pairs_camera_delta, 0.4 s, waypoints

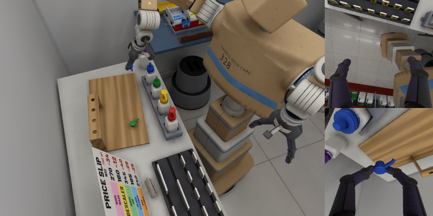R -159 -217 1157, -35 40 84, -39 75 -53, 21, tips 0 -17 145, 0 21 145. L 342 108 739, 0 56 83, -57 -68 46, 126, tips 0 75 146, 0 -74 147. Base. Camera 1876, 0 -56 -83

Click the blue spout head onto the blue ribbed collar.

R: position x=+50 y=-24 z=-20 rotation rx=+0.6 ry=+2.7 rz=+3.3 grip=-14 thumb thumb_x=+0 thumb_y=+35 thumb_z=-22 index index_x=+0 index_y=-51 index_z=-35 | L: position x=+0 y=+0 z=+0 rotation rx=+0.0 ry=-0.2 rz=+0.0 | base forward=-1 left=+0 turn_left=+0.0
